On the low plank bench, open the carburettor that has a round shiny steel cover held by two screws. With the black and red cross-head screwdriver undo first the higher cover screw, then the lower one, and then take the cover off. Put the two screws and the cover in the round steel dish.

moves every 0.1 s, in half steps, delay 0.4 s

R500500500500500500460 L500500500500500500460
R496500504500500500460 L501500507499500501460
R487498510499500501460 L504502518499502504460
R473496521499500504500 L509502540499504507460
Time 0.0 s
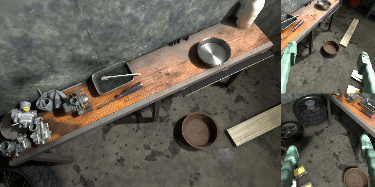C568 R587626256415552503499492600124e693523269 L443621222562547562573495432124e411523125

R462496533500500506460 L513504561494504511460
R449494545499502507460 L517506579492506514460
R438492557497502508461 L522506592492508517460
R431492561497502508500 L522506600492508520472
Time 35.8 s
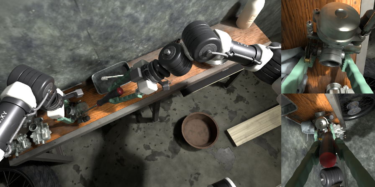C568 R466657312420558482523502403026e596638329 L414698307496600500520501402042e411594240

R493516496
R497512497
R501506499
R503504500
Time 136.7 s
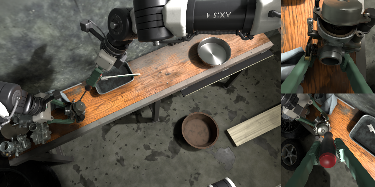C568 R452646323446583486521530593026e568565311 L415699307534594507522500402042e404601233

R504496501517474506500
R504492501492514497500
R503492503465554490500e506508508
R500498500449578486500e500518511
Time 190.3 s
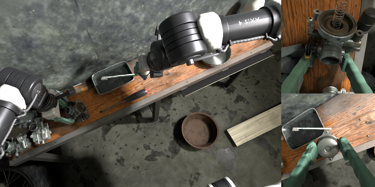C568 R497663340474591532596522516045e585581326 L414698306506600499529498404042e409595237

R595504546504500493500 L499488507492494525500
R595504546504500493500e579502502 L497488506492494523500e553486544
R594504548504498493500e579502500 L497488508492494523500e560486542
R594504548504498493500e575506495 L496488510493494524500e561498544
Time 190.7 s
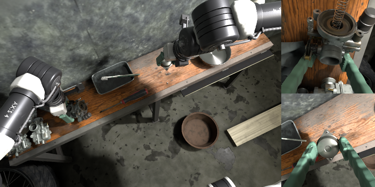C568 R518664351478592534597517517045e603581330 L413696307487599492534497406042e416593245

R592506546503500492500e575506495 L499490510492494523500e558506541
R588512542501500493500 L499492507493494521500e557510537
R581518541500500494500 L499492507493496518500e557510534
R574526539499500493500 L500492506494496517500e554508531
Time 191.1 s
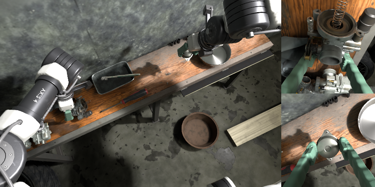C568 R536665360482592536598512518045e621582331 L412694308472595486538498408042e428590254

R567532535497500492500 L503494506496496516500e550510527
R561536532496500493500 L501498504496496513500
R554534531494500494500 L500496503496498510500
R545530525496500496500
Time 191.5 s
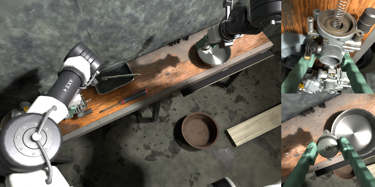C568 R558668370487592536598507519045e636585330 L412693310456587478543499410042e441593263

R535524518499500496500 L500500500500500503500
R520512511500500497500
hold
R500500500
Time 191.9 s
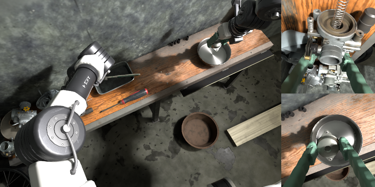C568 R571676377491594533598503519045e643590329 L412692311449582475544500410042e450596267

hold
R500502500
R499510499494500500500 L500502500
R499522499492500500500
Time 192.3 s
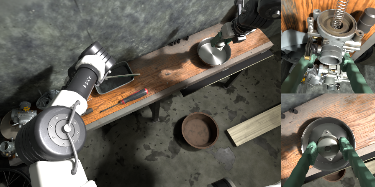C568 R574678379493594532598501519045e645592328 L412692311448582475544501410042e451596267

R496540499486500500500 L500504500
R494554497482500499500
R494562494480500500500
R496560496483500500500e475524511
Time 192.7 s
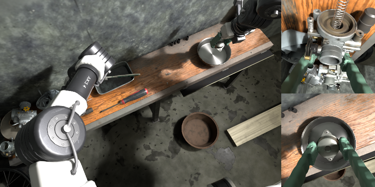C568 R574679379493595531598501519045e645592329 L412692311449582475545501410042e451596267

R496548499487500501500e476514510
R499536499492500500500e486516506
R499524499
R500520500
